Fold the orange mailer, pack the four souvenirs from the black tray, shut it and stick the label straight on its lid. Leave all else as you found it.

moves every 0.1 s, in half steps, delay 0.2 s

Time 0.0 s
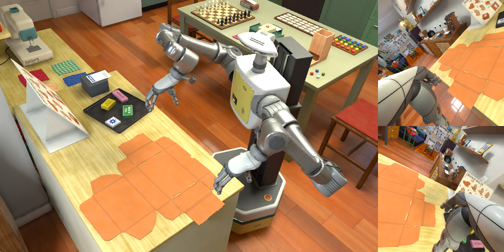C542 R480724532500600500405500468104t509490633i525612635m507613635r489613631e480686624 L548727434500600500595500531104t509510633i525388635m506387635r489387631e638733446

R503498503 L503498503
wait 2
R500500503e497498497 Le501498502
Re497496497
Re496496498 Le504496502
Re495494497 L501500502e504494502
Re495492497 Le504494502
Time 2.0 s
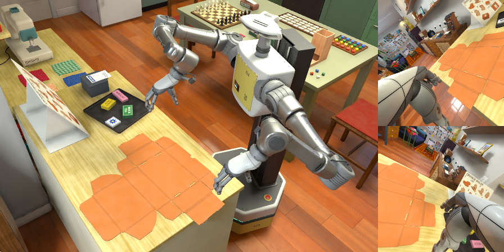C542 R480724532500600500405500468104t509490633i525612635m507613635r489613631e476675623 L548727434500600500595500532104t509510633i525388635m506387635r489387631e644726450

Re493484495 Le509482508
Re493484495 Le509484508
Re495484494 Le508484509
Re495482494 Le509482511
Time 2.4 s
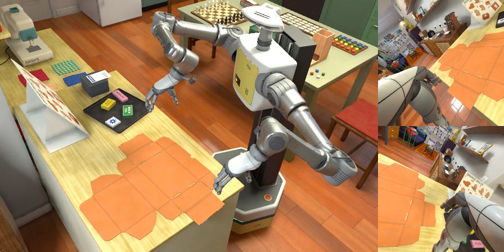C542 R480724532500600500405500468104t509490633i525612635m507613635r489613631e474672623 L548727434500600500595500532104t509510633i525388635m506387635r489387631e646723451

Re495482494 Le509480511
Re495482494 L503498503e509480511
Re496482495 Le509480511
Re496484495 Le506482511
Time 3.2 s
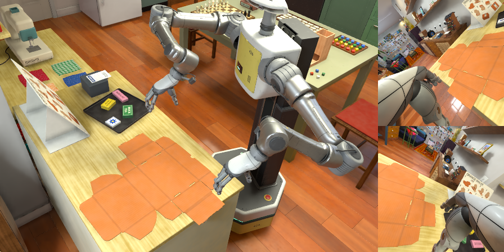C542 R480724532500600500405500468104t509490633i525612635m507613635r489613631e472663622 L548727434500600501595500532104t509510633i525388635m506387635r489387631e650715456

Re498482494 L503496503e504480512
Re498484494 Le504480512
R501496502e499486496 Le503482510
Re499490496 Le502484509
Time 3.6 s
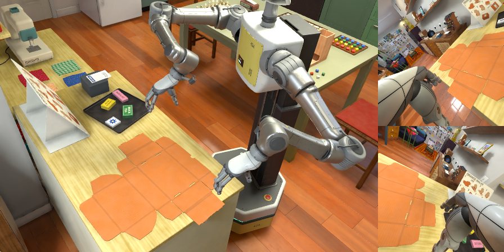C542 R480724532500600500405500468104t509490633i525612635m507613635r489613631e472659621 L548727434500600500595500532104t509510633i525388635m506387635r489387631e651710460

Re499492496 Le499488506
R503496503e500492497 Le499490506
Re500494497 Le498490504
hold
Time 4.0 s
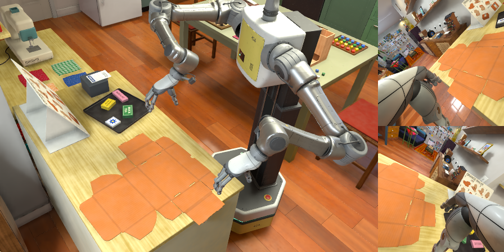C542 R480724532500600500405500468104t509490633i525612635m507613635r489613631e472656620 L548727434500600501595500532104t509510633i525388635m506387635r489387631e652707462

Re500496497 L501496504e498494501
Le498494501
hold
hold
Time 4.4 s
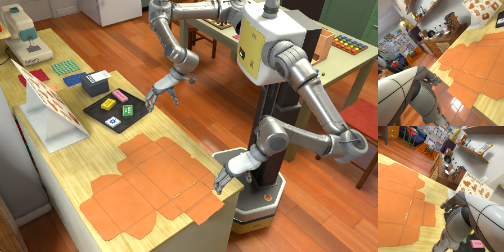C542 R480724532500600500405500468104t509490633i525612635m507613635r489613631e472655620 L548727434500600500595500532104t509510633i525388635m506387635r489387631e652705462

hold
hold
B500500502
B501502512
B501504527
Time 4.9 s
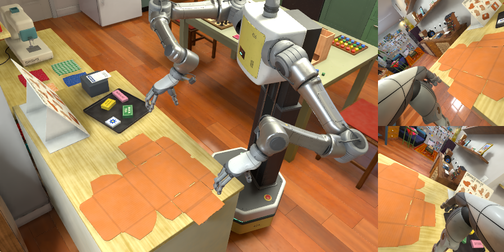C542 R480724532500600500405500468104t509490633i525612635m507613635r489613631e472655620 L548727434500600500595500532104t509510633i525388635m506387635r489387631e652705462

B502505543
B502507555
B503508564
B503509569
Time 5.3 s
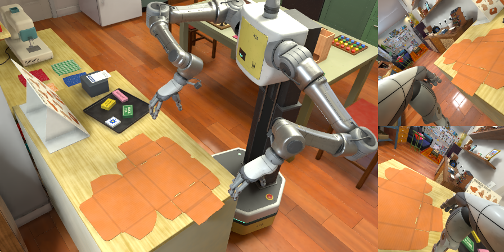C542 R487724519500600500409500459104t509490633i525612635m507613635r489613631e470655608 L564727427500600500591500541104t509510633i525388635m506387635r489387631e662705465

B503509571
B502509566
B502507559
B502506548
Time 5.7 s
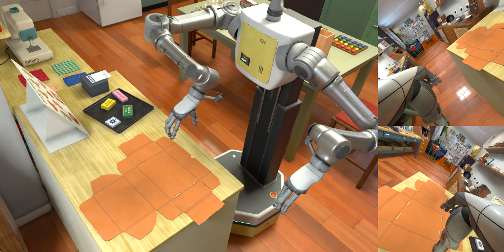C542 R506724492500600500419500442104t509490633i525612635m507613635r489613631e471655577 L600727419500600500581500559104t509510633i525388635m506387635r489387631e688705476

B502504534
B501502517
hold
hold
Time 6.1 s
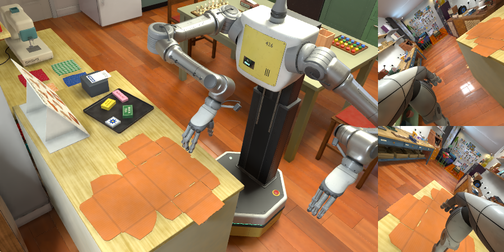C542 R521724478500600500427500432104t509490633i525612635m507613635r489613631e476655556 L623727417499600500573500568104t509510633i525388635m506387635r489387631e706705487

hold
hold
hold
hold
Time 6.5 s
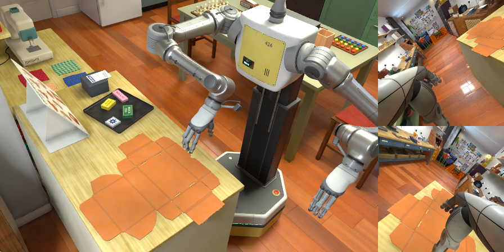C542 R520724479500600500427500432104t509490633i525612635m507613635r489613631e476655554 L623727418500600500573500569104t509510633i525388635m506387635r489387631e706705487

hold
hold
Li499500500m500502500
Li497500500m499521498r499511501
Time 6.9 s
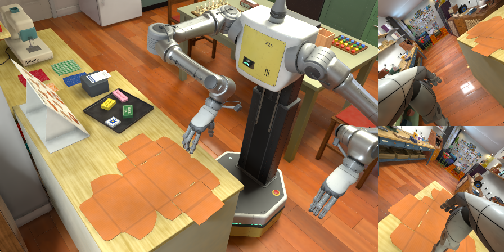C542 R521724478500600500427500432104t509490633i525612635m507613635r489613631e476655554 L623727417500600500573500569104t509510633i525388635m506387635r489387631e706705487

Li494500500m498547484r499545493
Li493500500m500557458r500563468
Lm501539455r501551444
Lm502516469r502522451
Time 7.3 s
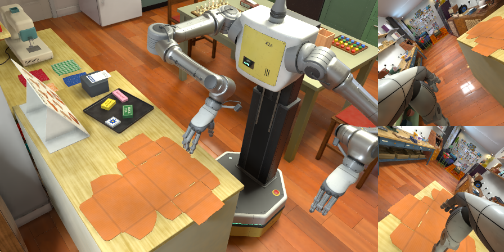C542 R521724478500600500427500432104t509490633i525612635m507613635r489613631e476655554 L623727417500600500573500569087t509510633i520388635m505426625r487420628e706705487

Lr501504475
Lm500501493r500500492
Lm500500495r500500498
Ri499500500m500498500
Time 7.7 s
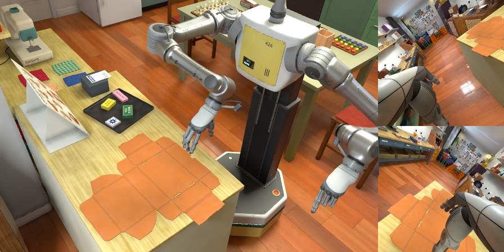C542 R521724478500600500427500432104t509490633i525612635m507613635r489613631e476655554 L623727417500600500573500569072t509510633i517389635m507453585r489457573e706705487

Ri497500500m499479498r499489501
Ri494500500m498453484r499455493
Ri493500500m500443458r500437468
Rm501460455r501449444
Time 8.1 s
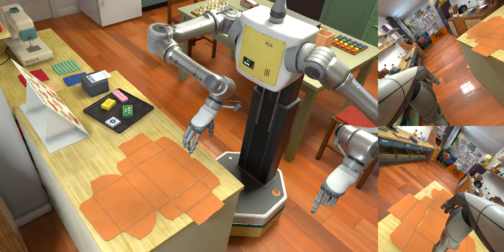C542 R521724478500600500427500432099t509490633i523612635m506598634r488605632e476655554 L623727417500600500573500569073t509510633i517389635m507453580r489457572e706705487

Rm502484469r502478451
hold
Rm500499493r500500492
Rm500500495r500500498
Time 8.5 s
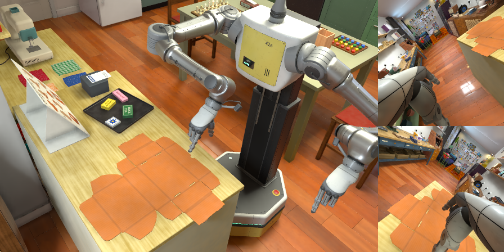C542 R521724478500600500427500432073t509490633i517611635m507547585r489543573e476655554 L623727417500600500573500569073t509510633i517389635m507453580r489457572e706705487

R503500503
R508502507501502494500
R518508509500504484500e498506501
R529512513501508476500e495514504
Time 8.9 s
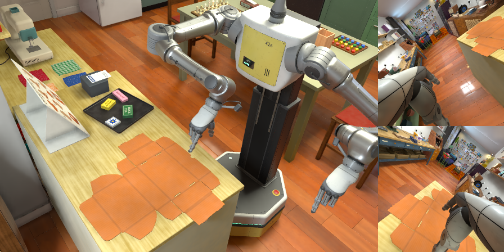C542 R522724479502600501427502432073t509490633i517611635m507547580r489543572e476656554 L623727417500600500573500569073t509510633i517389635m507453580r489457572e706705487

R539514517504512466500e493520508 Le499494498
R552516520505516455500e490524510 Le502498496
R562514522504520445500e487528516
R572504522507526435500e484534521
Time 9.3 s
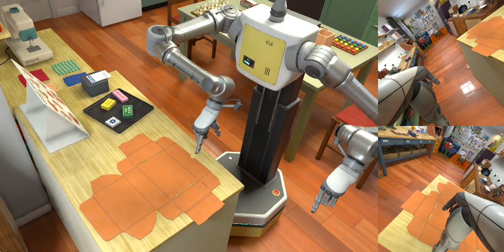C542 R529727481521598501424518437073t509490633i517610635m507547580r489543572e475658555 L623727417500600500573500569073t509510633i517389635m507453580r489457572e706704488

R578492519510534427500e484538521 Le495504497
R581476514513544420500e483540524
R576458505516552412500e481548531
R566438493523558404500e482550532
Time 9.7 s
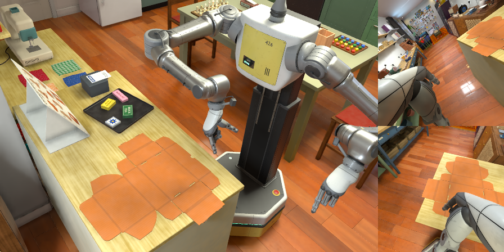C542 R547727485564576497430557456073t509490633i517610635m507547580r489543572e472664559 L623727418500600500573500569073t509510633i517389635m507453580r489457572e707704487

R546426481527564400500e484552534
R521412465534570395500e483558539
R490404449538574392500e486562543
R454406437543576391500e487560544
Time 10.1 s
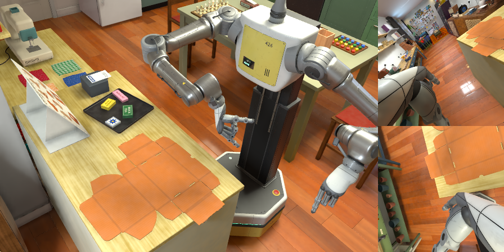C542 R561708479592514462485599499073t509490633i517610635m507547580r489543572e468675567 L623727417500600500573500569073t509510633i517389635m507453580r489457572e706705487

R423414431545576391500e490554542
R396426429547576390500e493552539
R378444432545572394500e495546538
R367466438542568402500e497540531
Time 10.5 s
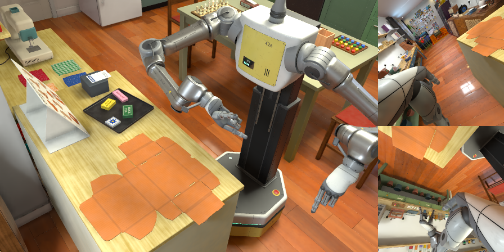C542 R548690464557477421556581517073t509490633i517610635m507547580r489543572e466683574 L623727417500600500573500569073t509510633i517389635m507453580r489457572e706705487

R362488447542566409500e497530525
R368512461544562418500
R378536473546558424500
R392558487549554430500e501520514
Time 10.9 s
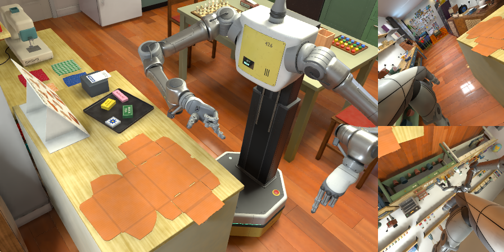C542 R518685449497490401598521495073t509490633i517610635m507547580r489543572e464689581 L623727417500600500573500569073t509510633i517389635m507453580r489457572e707705487

R406578502551550436500e500516513
R423594519556546442500e500514513
R432600534557542446500e499512514
R445600547556538452500e497506513
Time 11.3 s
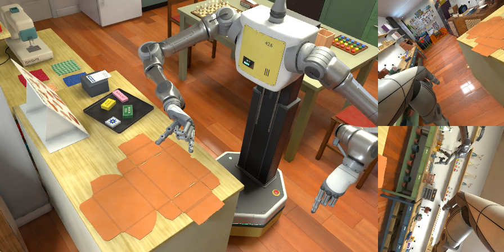C542 R494701447467536413589481458073t509490633i517610635m507547580r489543572e463692584 L623727417500600500573500569073t509510633i517389635m507453580r489457572e706705487

R451598557557536456500e496502514
R459588567554532462500e494498512
R467576571550528467500e494498515
R474562570546524471500e494498512
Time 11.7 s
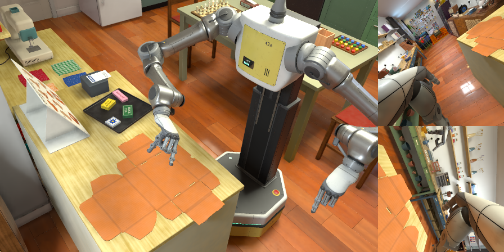C542 R482725459468578447565477427073t509490633i517610635m507547580r489543572e463694588 L623727417500600500573500569073t509510633i517389635m507453580r489457572e707705487

R480552568541520474500e495496509
R487540560535516479500e496496508
R493528549527512483500e498496504
R496518537521508488500e498496501
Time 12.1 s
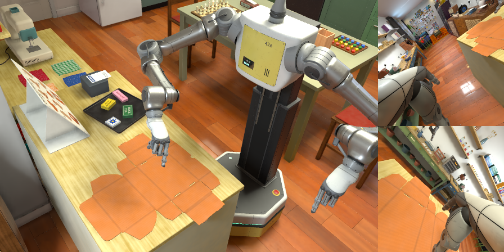C542 R477739475480596480548491413073t509490633i517610635m507547580r489543572e461694592 L623727417500600500573500569073t509510633i517389635m507453580r489457572e707705487

R497508525514504491500e499498498
R499502511e500498497
hold
R500498503
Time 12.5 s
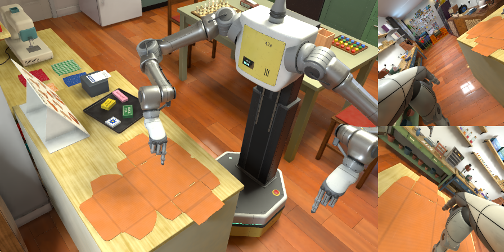C542 R477743482488599494543500410073t509490633i517610635m507547580r489543572e461694594 L623727417500600500573500569073t509510633i517389635m507453580r489457572e707705487

hold
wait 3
R501496504
hold
hold
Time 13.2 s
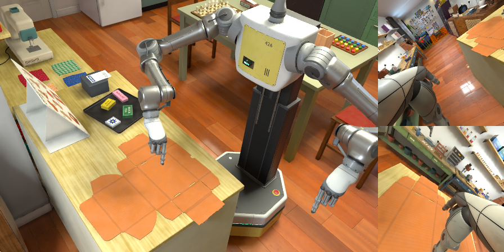C542 R477743482488599494543500410073t509490633i517610635m507547580r489543572e461693594 L623727417500600500573500569073t509510633i517389635m507453580r489457572e706705487

Rt500502501i499500500 L495500507t500498501i499501500
R500504503t501506501i500496501 L469510525500504503500t501494501i500504501
R500508503500502500500t502509501i500493501 L440520546501508504500t502491500i500506500
R500512503t502510500i500491500 L426524558501510504500t502490500i500507499
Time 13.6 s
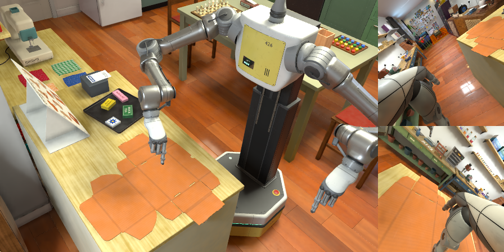C542 R477743482488599494543500410072t509491633i516610635m507547580r489543572e460693594 L622728418499600500573500568070t509509633i516392635m507453580r489457572e706705487

R500512503i500497499 L426524558501510504500t501494499i500507499
R501512504i500497499 L426524558501510504500t501495499i500507499
R501512504t499497499i500495500 L426526558501510504500t501493499i500509496
R500512503t500514501i501481501m500500497r500500498 L426526558501510504500t502491496i500510493e459544487
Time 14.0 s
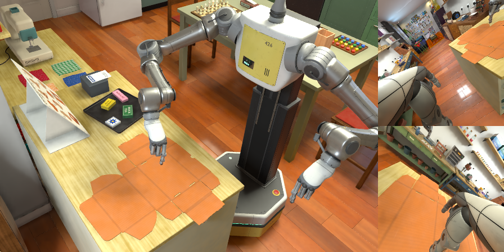C542 R477746482488599494542500409055t511503634i516601635m507547580r489543572e461695594 L606733430497600501578502563054t511498634i516402635m507453580r489457572e702711486

R500512503t500501500i499500500m500501500r501500500 L426524558502510506500t503490492i500510490e453548489
R501512502t500499499m500500501 L426524558502510506500t502490490i500509492
R503510503i499510499r500500501 L426524558501510504500t502491493i500504496
R503510503 L426526558501510504500t501498497i500502499
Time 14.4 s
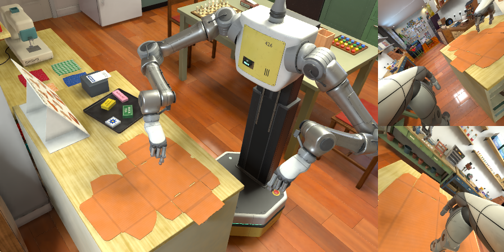C542 R477749482488599494542500409051t511505634i516596636m507547580r490543571e462697594 L588740443493600503583504556032t514484626i517417625m507453580r489457572e691721482

R500512503 L426526558502510506500t500500499i500501500
R500512503 L426526558501510507500t500500499
R500512503 L426526558499510506500t500498500
R500512503 L426526558501510504500t500499501i501503499
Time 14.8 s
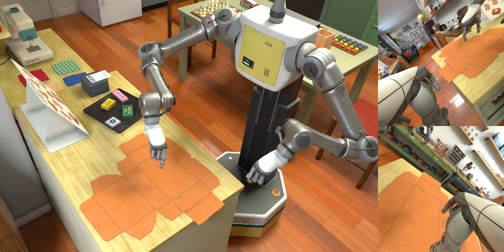C542 R477752482488599494542500409054t511503634i516599635m507547581r489543571e462698594 L571746455490599504586507550029t514481622i517419624m507453580r489457572e678731482

R500512503501500502500 L426526558502510506500t500495500i501507498m500500497r500500497
R500510503 L427524556502510506500t500499499i500499500m500500499r501500500
R503510503500500500500 L427524556501510504500i499497501m500500501r500500501
R503512503 L426526558501510504500t500501500
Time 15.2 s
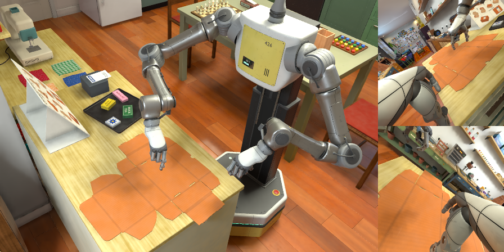C542 R477755482487599495542501409054t511503634i516599635m507547581r489543571e463699594 L557751466488599505589509545023t515478623i517424622m507453579r489457570e668738483

R501512502 L427526556501510504500m500500501
R501510502 L427526556502510506500
R501510502 L426524558501510507500
R501512502 L427526556499510506500
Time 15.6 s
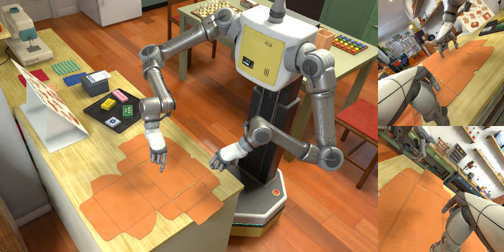C542 R477757482487599495542500409054t511503634i516599635m507547581r489543571e464701594 L540757478486599507592511538026t515479622i517420624m507453580r489457572e653746486

R503510503 L432524553501510504500
R503506503 L458514534
hold
hold
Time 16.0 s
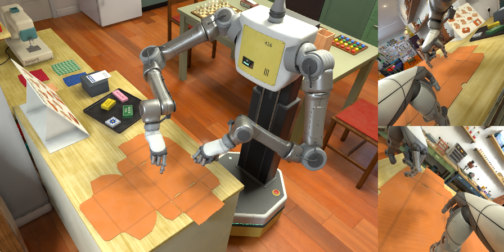C542 R477760482487599495542500409054t511503634i516599635m507547581r489543571e464702594 L524763489483598509594513531026t515479622i517420624m507453580r489457572e638751492

hold
hold
hold
hold
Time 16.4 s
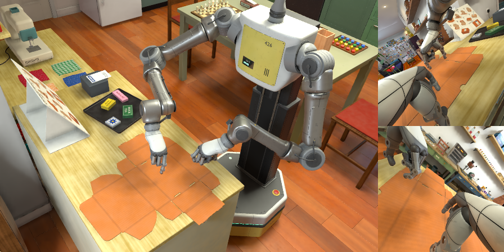C542 R477760482487599495542500409054t511503634i516599635m507547581r489543571e464702594 L525763489483598509594514531026t515479622i517420624m507453580r489457572e638751492

hold
R501498502
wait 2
R501512502
R498538501
R498550501 L501498502
R498544501
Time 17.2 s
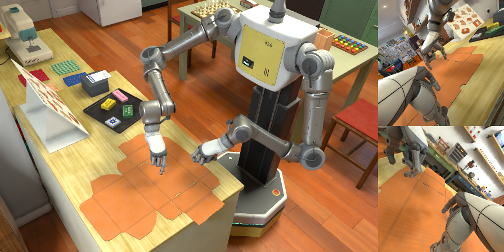C542 R477763482487599495542500409054t511503634i516599635m507547581r489543571e465703594 L525763489483598509594514531026t515479622i517420624m507453580r489457572e638751492

R501530502
R502522506i501498501
Ri502498501
hold
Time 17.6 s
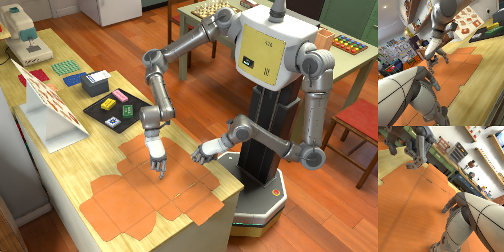C542 R476768482487599493542499409055t511502633i515600635m507547581r489543571e467707593 L525763490483598509594514531026t515479622i517420624m507453580r489457572e638751492

Rt500501501i503498501
R499524506 L497508500
R499528506i503498501 L496522501
R498532504 L493532501500502500500
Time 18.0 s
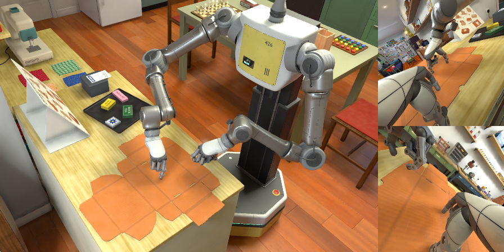C542 R476768482487599493542499409055t511502634i515600635m507547581r489543571e467707593 L525763489483598509594514531026t515479622i517420624m507453580r489457572e638751492

R497534505 L493534501
R498536507t500504501i502496501m500500499 L493528498
Rt500510501i502491501m500500497r500501497 L493518495
Rt501516500i502485500m500500496r500500497 L490510490
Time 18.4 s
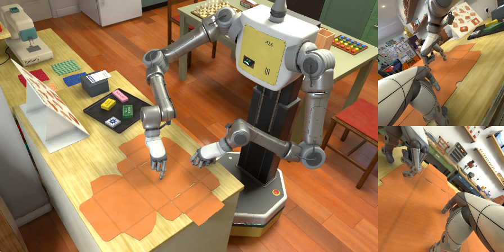C542 R476768481487599493542499409055t511501634i515599635m507547581r489543571e467707593 L524770490483598509594514530026t515479622i517420624m507453580r489457572e639752493

Rt501522500i503480500r500500497 L482506484
Rt501522500i503479500m500500497r500500497 L481500482
Rt501518500i503483501m500500497r500500497 L488492489
R498538507t500514500i502488501m500500497r500500497 L500490497
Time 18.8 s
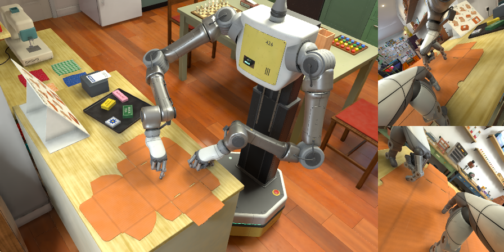C542 R477768481487599493542499409055t511501634i515599635m507547576r489544568e467707593 L521771488483598509594514530027t515480622i517420624m507453580r489457572e637752493

Rt500511500i502492501m500500497r500501497 L513494510
Rt500509501i502494501m500500497r500501497 L514504514t500498500
Rt500507501i502496501m500501497r500501498 L505512506t500499500
Rt500506501i502497501m500501499r500501500 L493512495
